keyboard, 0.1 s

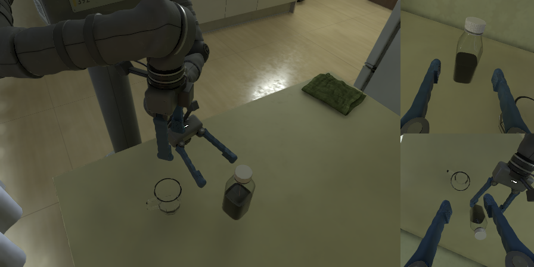R -52 445 396, 0 100 0, 27 0 96, 66. L 58 596 428, 65 32 -69, -72 -3 -69, 104. Camera 703, 2 73 68, 100 -2 0

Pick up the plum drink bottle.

L> f1 i1
